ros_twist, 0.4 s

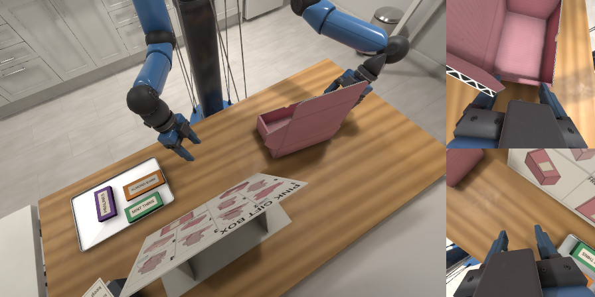R 462 -307 111, 32 27 -91, 72 -69 4, 57. L 549 208 90, -8 -54 -84, -99 15 0, 80. Base. Camera 811 -344 692, -45 19 -87, 49 87 -6

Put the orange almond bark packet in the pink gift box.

right_twist: {linear: {x: -0.028, y: -0.228, z: -0.017}, angular: {x: -0.06, y: 0.08, z: 0.81}}
right_gripper: {position: 0.064}
left_twist: {linear: {x: -0.002, y: -0.008, z: -0.017}, angular: {x: 0.02, y: 0.01, z: -0.01}}
left_gripper: {position: 0.080}
cmd_vel: {linear: {x: 0.000, y: 0.000}, angular: {z: 0.000}}
